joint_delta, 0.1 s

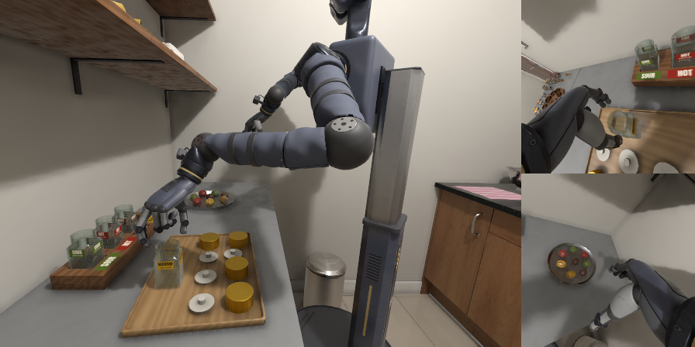R joints 104 3 -109 113 60 -82 116, 434 72 305, 0 0 -100, 100 0 0, 96, tips 15 -12 123, 21 106 124, 4 106 125, -13 107 122, -28 104 102. L joints -47 38 39 114 16 -76 76, 228 616 135, 0 0 -100, -15 -99 0, 67, tips 15 -6 124, 24 -88 126, 7 -88 125, -10 -41 66, -22 -39 60. Torso joints 882. Base. Camera -249 866 395, 61 -76 -22, -78 -63 2

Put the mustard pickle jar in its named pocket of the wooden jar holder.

L503499495496497504501501t500500500i500499500m500500500r500500500l500500500 B500500500
